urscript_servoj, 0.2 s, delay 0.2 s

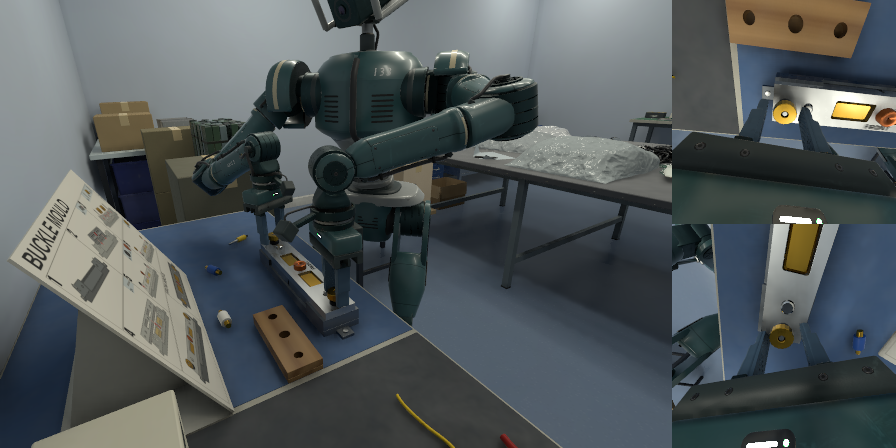R joints 33 37 -49 128 55 -113 173, 325 -151 866, -1 1 -100, 96 -27 -1, 42. L joints 86 20 -102 78 -91 77 -168, 516 77 870, 0 1 -100, -73 -68 0, 42. Torso joints 397. Base. Camera 992 256 1188, -88 -32 -36, -34 94 -3
servoj([0.5783, 0.6447, -0.8496, 2.2377, 0.9540, -1.9800, 3.0174]) # right
rq_move(157) # right
servoj([1.5070, 0.3417, -1.7806, 1.3602, -1.5857, 1.3391, -2.9395]) # left
rq_move(157) # left
set_torso([0.397])
set_base([0.000, 0.000, 0.0000])

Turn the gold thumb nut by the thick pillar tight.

servoj([0.6748, 0.6593, -0.8485, 2.2785, 1.0725, -2.0157, 3.0054]) # right
servoj([1.5596, 0.3563, -1.7544, 1.3911, -1.5508, 1.3918, -2.8492]) # left
set_torso([0.396])
set_base([0.000, 0.000, -0.0002])
